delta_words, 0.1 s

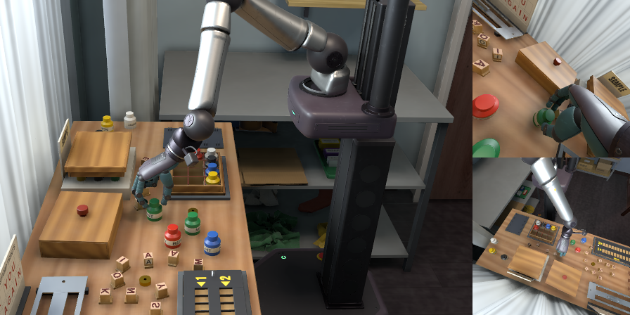R -169 842 1228, 0 100 0, -99 0 -16, 32, tips 15 23 124, 24 70 125, 6 70 126, -10 40 66, -22 39 60. Base. Camera 1693, 2 50 87, 100 -5 0

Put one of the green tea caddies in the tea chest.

R right 0 close 10t500505500i500496500m500494499r500500499l500500500 B500500500
